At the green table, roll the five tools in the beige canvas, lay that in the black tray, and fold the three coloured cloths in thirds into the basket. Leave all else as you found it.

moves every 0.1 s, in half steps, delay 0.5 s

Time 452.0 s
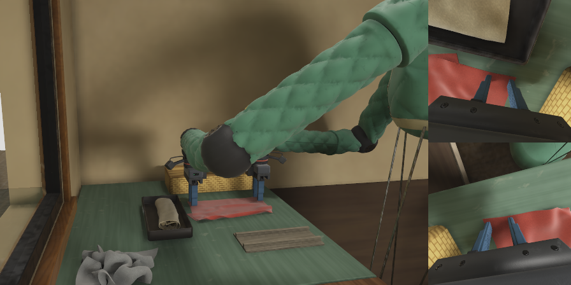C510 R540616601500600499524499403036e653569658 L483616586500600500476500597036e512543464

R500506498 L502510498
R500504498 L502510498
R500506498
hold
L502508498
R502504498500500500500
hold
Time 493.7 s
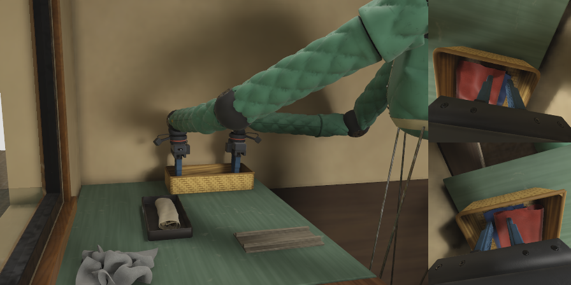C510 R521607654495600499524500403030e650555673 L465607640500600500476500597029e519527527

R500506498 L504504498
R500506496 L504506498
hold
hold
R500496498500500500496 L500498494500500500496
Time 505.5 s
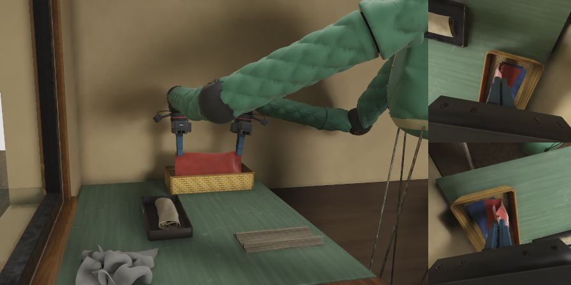C510 R523583644485598488525492403003e653552677 L467581629502600493476508597002e508520513

R493470532516500507500 L493470530516500505500
R492484534516500505500 L493482532516500505500
R492494536514502503500 L493492532516500503500
R493500530512502503500 L493498528512500503500
R495500522510502504500 L495498520510500504500
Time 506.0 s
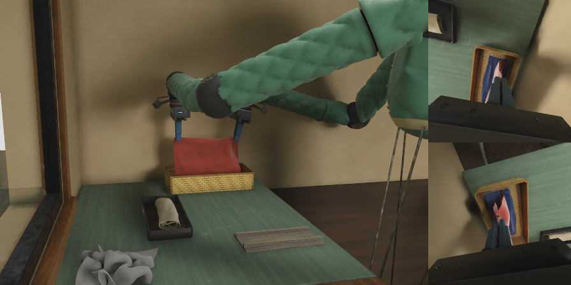C510 R521571653478597501523506403003e653546682 L465568638499600506476494597002e507516514

R498504510 L501498512
R500510500502500498500 L502504502
R502516494 L502510496
R502520492500500496500 L502516494
R502520494500500496500 L502518496498500500500
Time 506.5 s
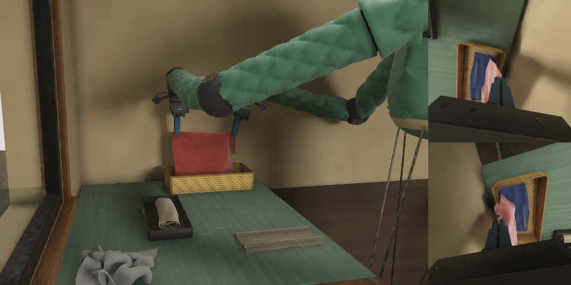C510 R519569662474596513522519404003e653543684 L463565646496598518476481595002e508517516

R502520494498500496500 L502518496
R504516492498500496500 L504514492496500498500
R505512486496500496500 L503510486494500498500
R505510480494500496500 L505508482492500498500
R507508476492500496500 L505508478492500498500
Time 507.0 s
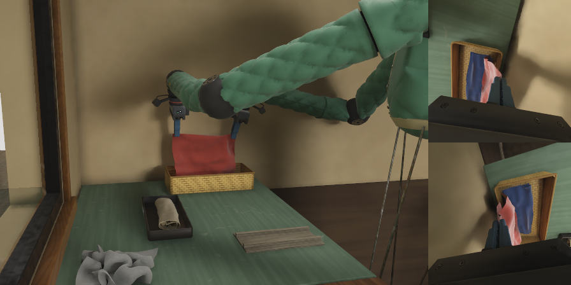C510 R519573663475596514522520405003e653544683 L463568647495598520476479595002e509518516

R507508472490500496500 L507508472490500496500
R507506472490498496500 L507506472490500496500
R505502482 L505502482492500498500
R502498492498500498500 L504498492
hold
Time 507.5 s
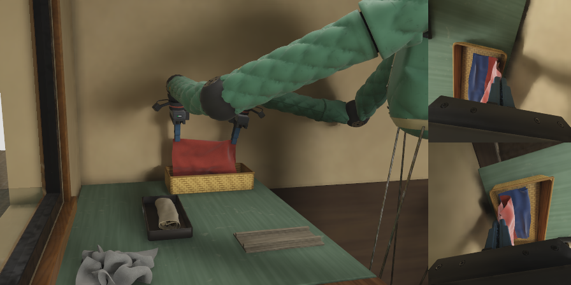C510 R519578660479597510523515404003e653546681 L464573645497599515476485596002e509519516

hold
hold
hold
R505508486494500500500 L505508486496500498500
R509520474488500497500 L509520474490500498500
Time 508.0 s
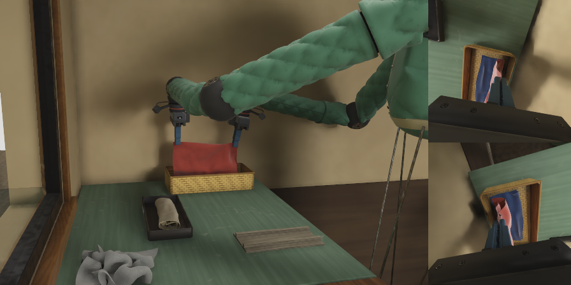C510 R520579656481598505524509403003e652548680 L464574641498600508476492597002e509519516

R509526470486498497500 L509526470486500497500
R507522472488498497500 L507524472486500497500e509494524
R509522474488500497500 L509524472488500497500
R509520474490500494500 L507524472490500498500
R507518474490500496500 L507522474490500498500
